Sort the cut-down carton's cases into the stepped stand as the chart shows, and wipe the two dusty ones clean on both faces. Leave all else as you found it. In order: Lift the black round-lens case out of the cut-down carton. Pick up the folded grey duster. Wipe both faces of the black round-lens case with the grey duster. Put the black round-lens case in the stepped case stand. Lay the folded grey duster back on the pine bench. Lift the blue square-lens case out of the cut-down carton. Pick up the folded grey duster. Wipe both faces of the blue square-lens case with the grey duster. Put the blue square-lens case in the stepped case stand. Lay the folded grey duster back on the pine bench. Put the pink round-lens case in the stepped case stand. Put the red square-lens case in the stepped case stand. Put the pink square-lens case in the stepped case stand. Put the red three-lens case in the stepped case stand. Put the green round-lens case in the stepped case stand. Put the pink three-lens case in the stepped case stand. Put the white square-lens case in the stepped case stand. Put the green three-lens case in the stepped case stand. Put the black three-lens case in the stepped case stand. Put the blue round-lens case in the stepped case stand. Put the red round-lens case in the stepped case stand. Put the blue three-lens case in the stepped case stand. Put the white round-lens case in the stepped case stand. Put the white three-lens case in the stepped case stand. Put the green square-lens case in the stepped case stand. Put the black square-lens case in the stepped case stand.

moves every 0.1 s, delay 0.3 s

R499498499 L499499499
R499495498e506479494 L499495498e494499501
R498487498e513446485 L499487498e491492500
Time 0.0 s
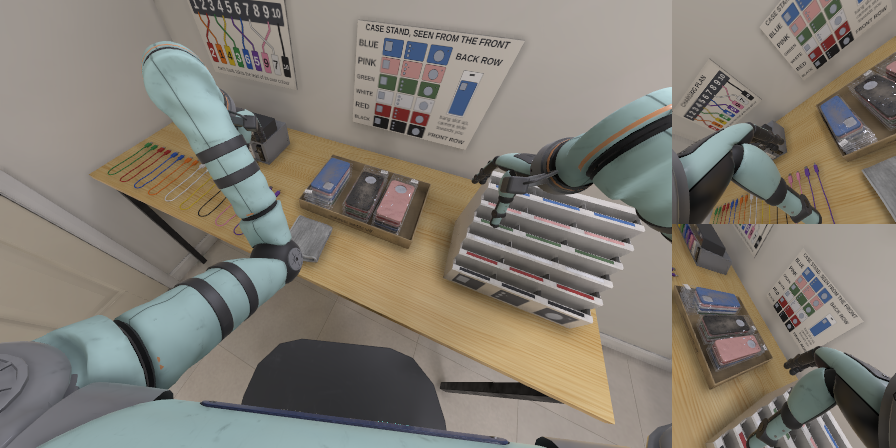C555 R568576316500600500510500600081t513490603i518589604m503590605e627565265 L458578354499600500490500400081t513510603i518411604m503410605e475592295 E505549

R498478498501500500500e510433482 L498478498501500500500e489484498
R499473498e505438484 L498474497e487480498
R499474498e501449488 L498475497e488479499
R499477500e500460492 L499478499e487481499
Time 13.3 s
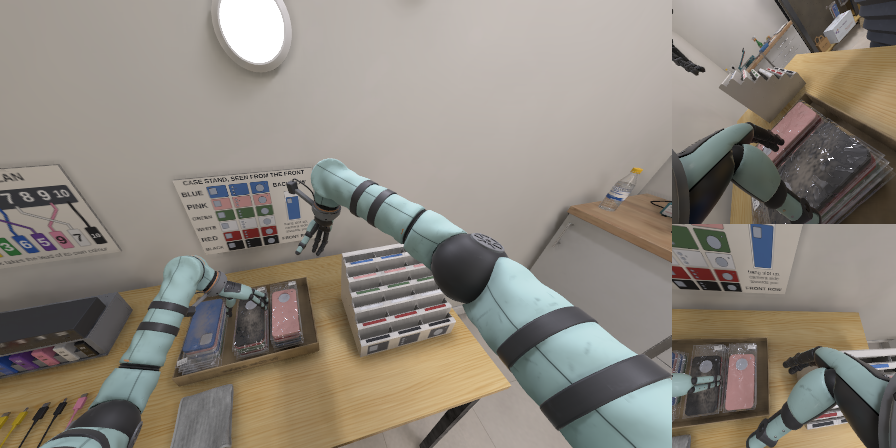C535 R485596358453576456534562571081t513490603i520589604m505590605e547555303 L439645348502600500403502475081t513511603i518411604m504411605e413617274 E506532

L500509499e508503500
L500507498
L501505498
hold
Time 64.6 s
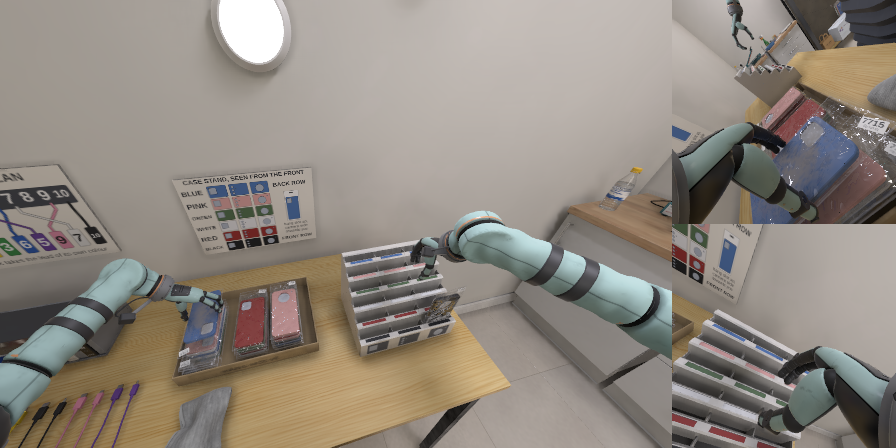C535 R550604352475597498507504600046t513510605i519568605m505569605e616570280 L410639346506600504407507465076t512505605i518417605m504416605e384595266 E506532

R466495508493510512500 L515480508505483493500
R466494508493510513500 L515480508505483493500
R467495507493510513500 L515480508505483493500
R467495507492509513500 L515480507505484493500
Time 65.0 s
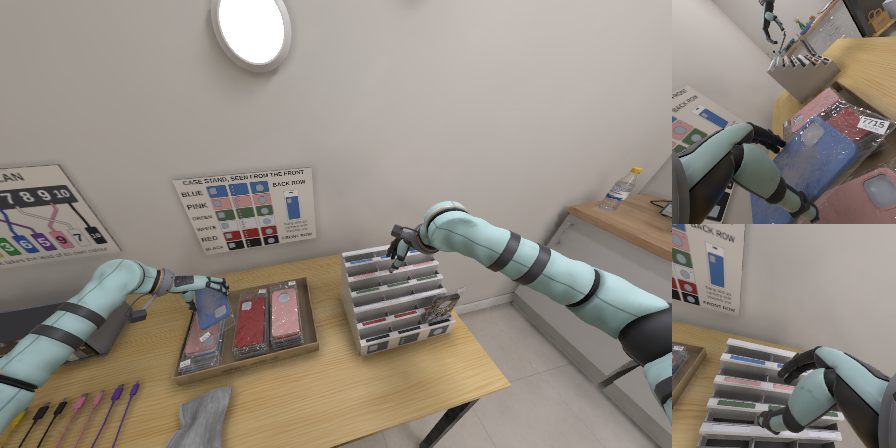C535 R534602356457590493521518596046t513510605i519568605m505569605e605571289 L416631350514598514420519443076t512505605i518417605m504416605e382596261 E506532

R467495507492509513500 L515480507504483493500e504507495
R468494507492509513500 L515480508504483493500
R468494507492509513500 L515480508505483493500
R469495507492509513500 L515481508505483494500
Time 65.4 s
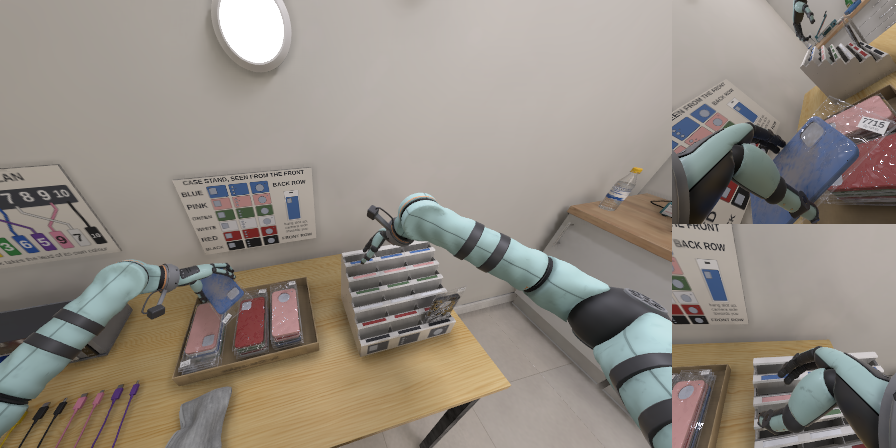C535 R518600360439578489529535589046t513510605i519568605m505569605e594572295 L422623355519595524441531426076t512505605i518417605m504416605e382598257 E506532

R469495506492509513500 L516481508505483494500
R469494506492508513500 L516480508505483494500
R469494507492508513500 L516479508505483493500
R468494507492509514500 L516480508505483493500e529526512
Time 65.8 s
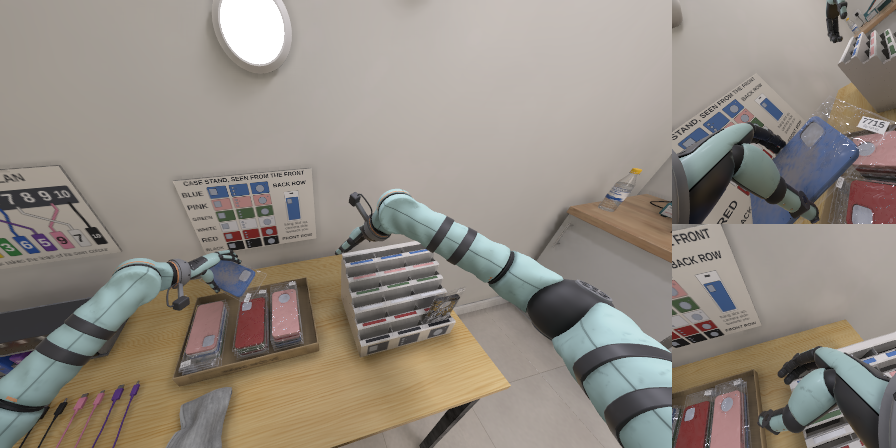C535 R503598363423563489532553579046t513510605i519568605m505569605e583573299 L429615359520591536465541416076t512505605i518417605m504416605e386602258 E506532

R468495507492509514500 L516480508504483494500e533526514
R469495507492508513500 L515480508504483494500
R472494506492507512500 L515481507505484494500
R476495504493507510500 L514484506504486495500
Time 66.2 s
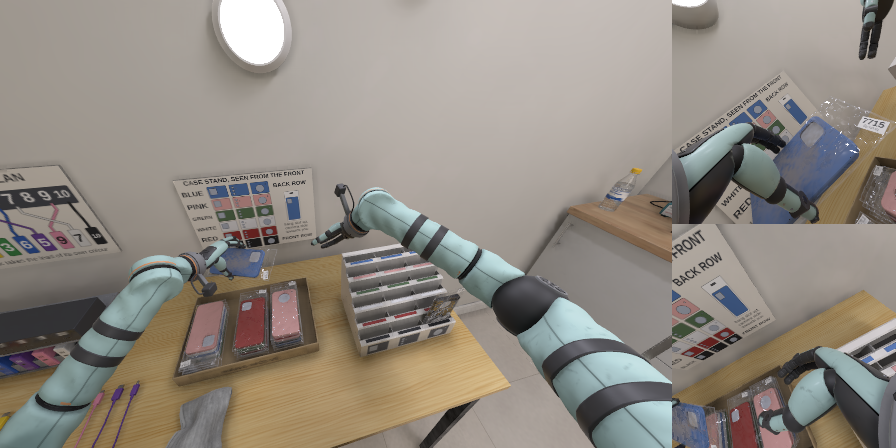C535 R488596367411545492529569567046t513510605i519568605m505569605e571574301 L436606364519586547492549413076t512505605i518417605m504416605e397612262 E506532

R482496502496505507500 L510488504503489497500
R490497501498503505500 L507492502502493498500
R496497500499502503500 L504495500
hold
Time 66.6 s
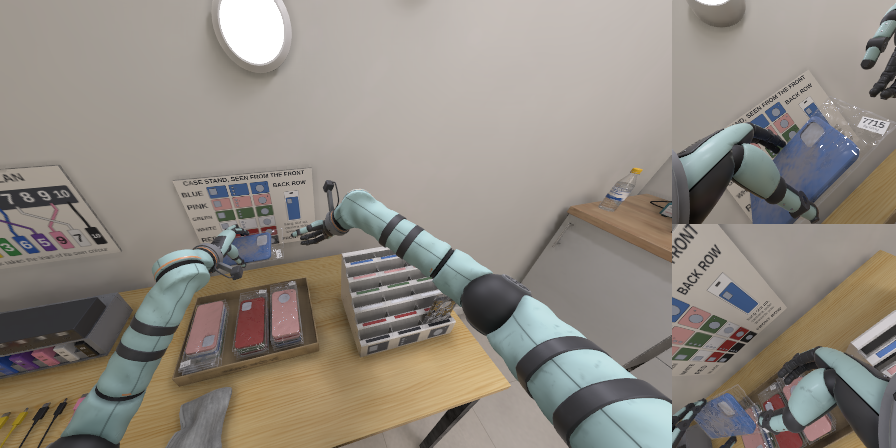C535 R477594370405530497523579556046t513510605i519568605m505569605e561574302 L441600367515582555515554417076t512505605i518417605m504416605e411619268 E506532

hold
Lt499489501
hold
hold
R502498498
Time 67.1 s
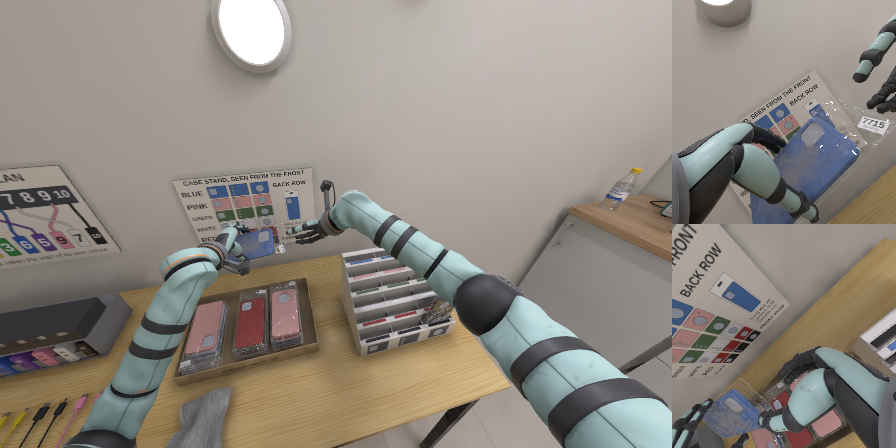C535 R475594370404528498522581555046t513510605i519568605m505569605e560574302 L441599367514581556517554418076t512505605i518417605m504416605e413620269 E506532

R503498498 L502498499
Lt501488502
hold
hold
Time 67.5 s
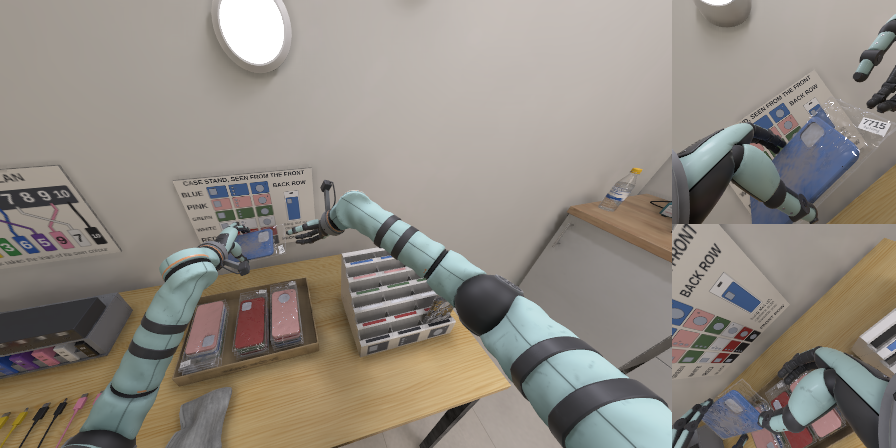C535 R475594370404528498522580555046t513510605i519568605m505569605e560574302 L441599367514581556517554418076t511505604i518417605m504416605e413620269 E506532

R495499497501501499500t500506500i501495500m500495500
R489499496502502499500
R482501496502503499500t500506500i500495500m500495500
R477503496t500505500i500496500m500495500
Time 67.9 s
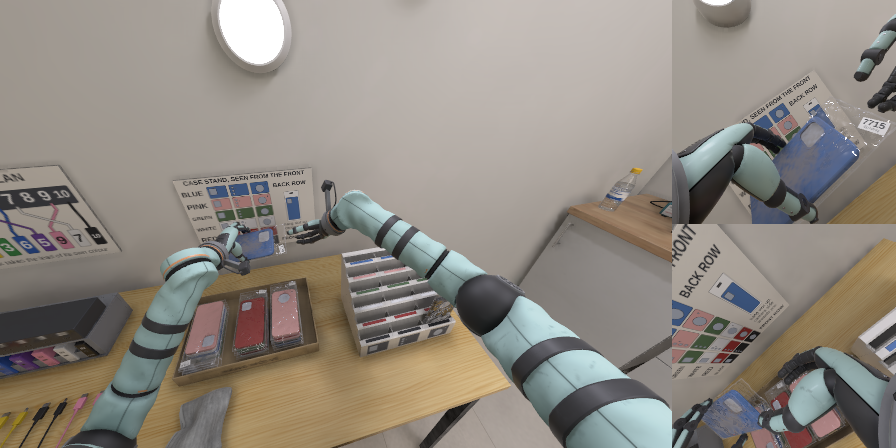C535 R475594370404529499523580555044t513511605i520567605m505568605e560574302 L441599367514581556517554418076t512505604i518417605m504416605e413620269 E506532

R474504497t500504500i500496500m500495500
R475504497t500504500i500496500m500495500
R481503498t500504500i500496500m500495500
R488502498t500504500i500496500m500495500
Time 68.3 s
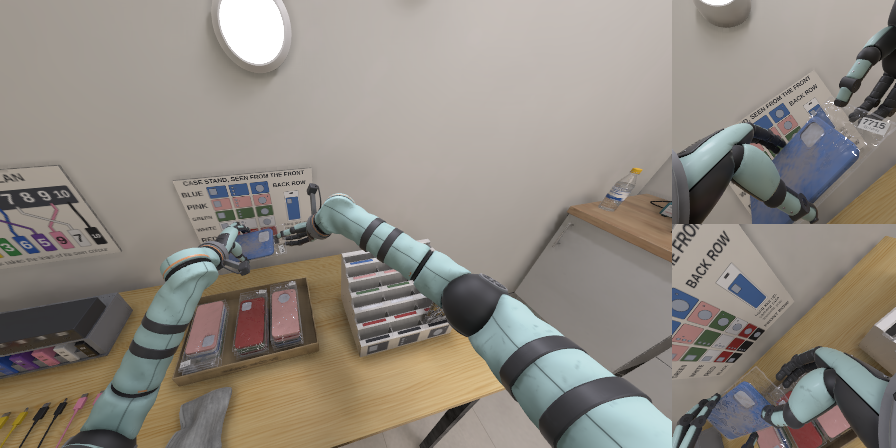C535 R465596369404530501525579556031t513517605i520561605m505561605e552573301 L441599367514581556517554418076t512505604i518417605m504416605e413620269 E506532

R495500498t500505500i500496500m500495500 Lt502488502m499504500
Rt500505500i500496500m500495500
Rt500505500i500496500m500495500
R501498498t500505500i500496500m500495500
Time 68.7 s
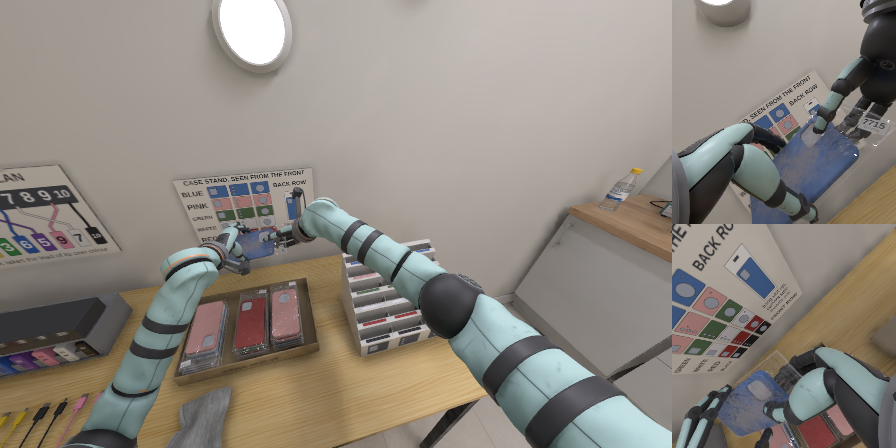C535 R458597369404530501525579556021t513522605i520556605m505555605e545572300 L442599367514581556517554418076t512505605i518417605m504416605e413620269 E506532

Rt500505500i500496500m500495500
Rt500505500i500496500m500495500
Rt500500499i500496500m500500499
Ri500495500m500500499
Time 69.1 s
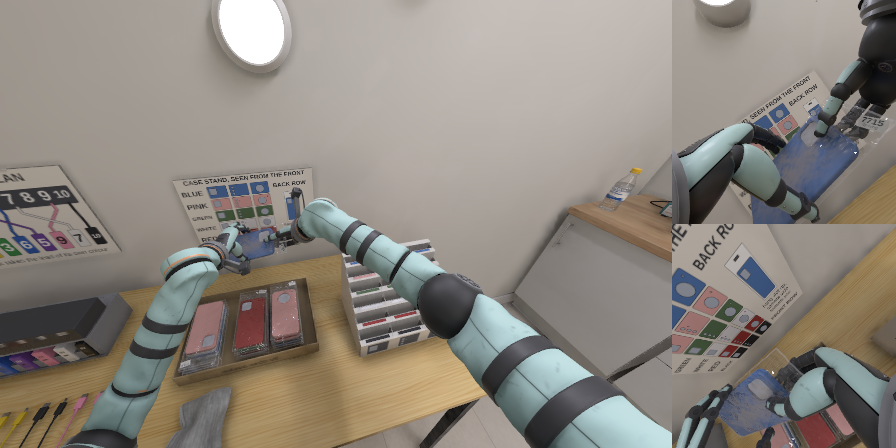C535 R458597369404530502525579556010t513527605i520551605m505549606e545572300 L442599367514581556517554418076t513505605i518417605m503416605e413620269 E506532

Rt500503499i500498500m500498499
Rt500511498i499498499m500495499 Lt499488502
Rt501518495i498495498m499492497 Lt499491501i500506501m500502500
Rt502522492i498492496m499490495 Lt500497500i500502500m500501500
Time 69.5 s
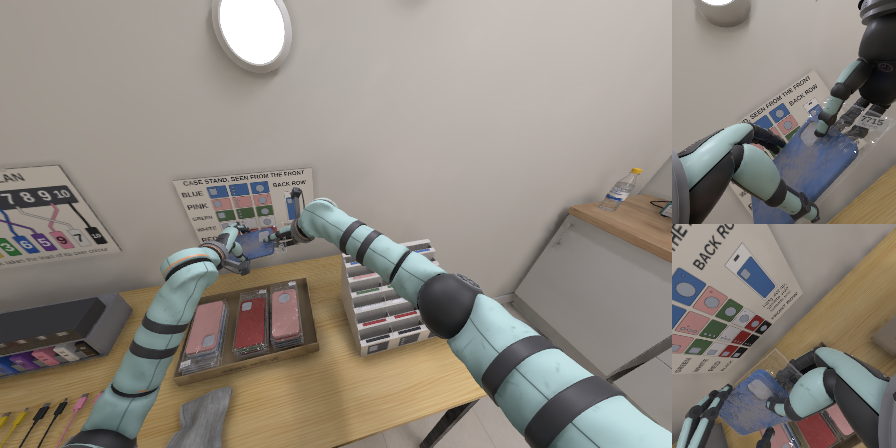C535 R458597369404530502525579556009t513527604i521548606m505549605e545572300 L442599367514581556517554418076t513505605i518417605m503416605e413620269 E506532

Rt502520492m499489494 Lt501500500i500499500m500499500
Ri498491496 Lt501501500i500499500m500499500
Lt500502500i500498500m500498500
Lt500502500i500498500m500497500
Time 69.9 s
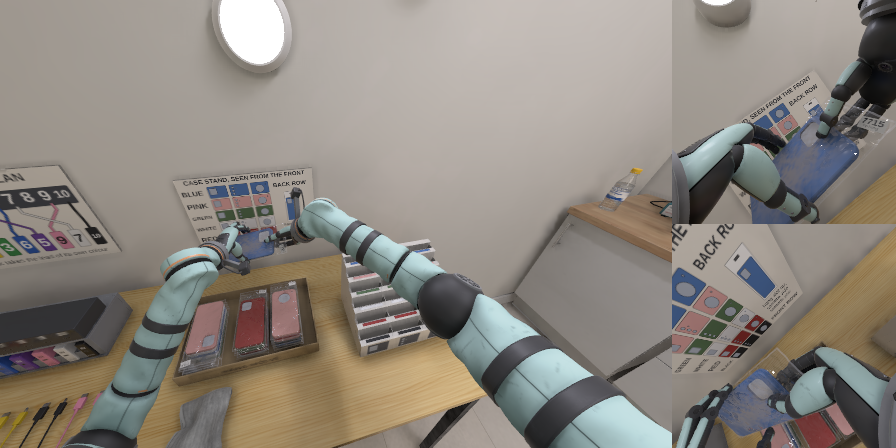C535 R458597369404530502525579556006t513530605i520548605m505548606e545572300 L442599367514581556517554418078t513506604i518416605m503416605e413620269 E506532

Lt500505498i500495498m500494499
Lt500508496i500492496m500491497
Lt500507497i500494497
Li500493497
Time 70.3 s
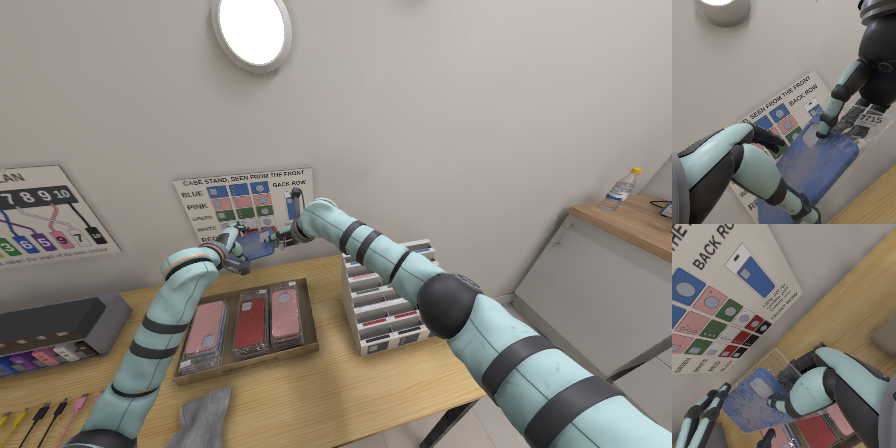C535 R458597369404530502525579556006t513530605i519549605m505548605e545572300 L442599367514581556517554418081t513509604i518412605m503412605e413620269 E506532

hold
hold
Li500497498
hold
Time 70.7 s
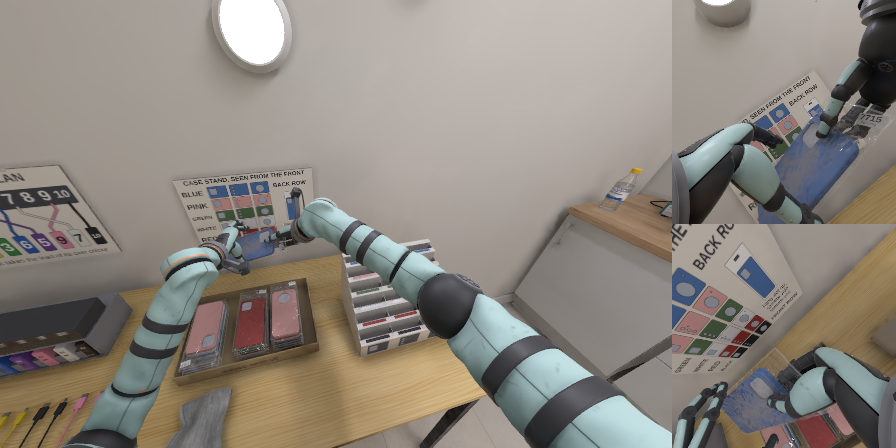C535 R458597369404530502525579556006t513530605i519549605m505548605e545572300 L442599367514581556517554418081t513516601i518408603m503405602e413620269 E506532

L501497498
L500493495
L499488490
R502499497 L497485481499504502500
R503500495500499499500 L495486473498508503500
R503501491499498498500 L494498471498512504500
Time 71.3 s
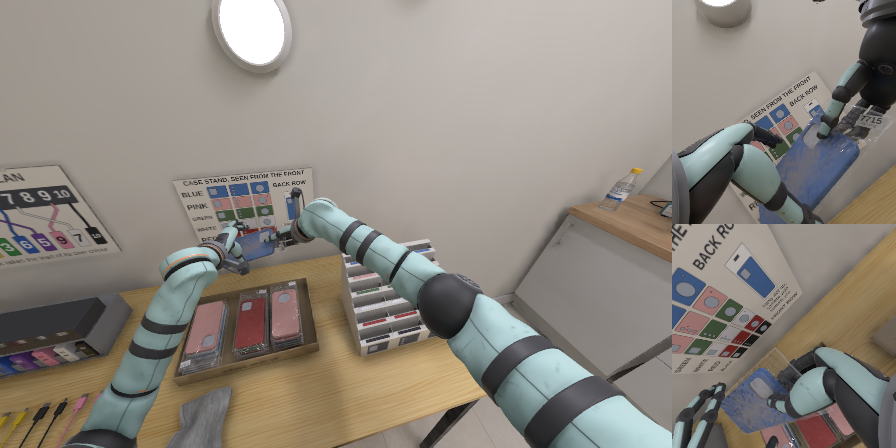C535 R458597369404530502525579556006t513530605i519549605m505548605e545572300 L441597366514581556517554418081t513516601i517408603m503405602e413619269 E506532

R504503487498497497500t500519493i499491497 L494511473497516506500
R506506484498496495500 L495516474497518507500
R507508482497495494500 L496517474497518506500
R508509480496494493500 L495517473496518506500
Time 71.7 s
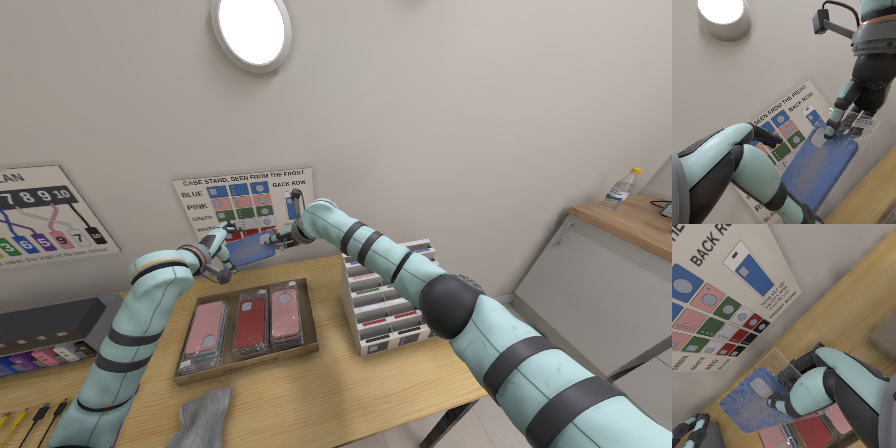C535 R459599367405532499526579556006t513530605i519549605m505548605e547573300 L439595355517584552502552415081t513516601i517408603m503405602e401616260 E506532

R509510478496494492500 L495517473496518506500
R509511477496494492500 L495517474497518506500
R508512476496493492500 L495518474497518506500
R509513476496493492500 L495518474497518506500
